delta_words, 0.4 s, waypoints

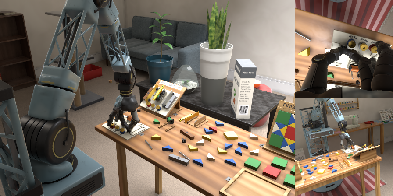R -113 710 1222, 1 100 0, -84 0 55, 0, tips 0 -13 176, 30 101 173, 0 6 176, -30 101 173. Base. Camera 754, -1 41 91, 100 2 0

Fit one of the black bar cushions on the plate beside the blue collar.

R up 12 near 1 tipaway 0 open 11t500492500i500517489m500512501r500518488 B500500500
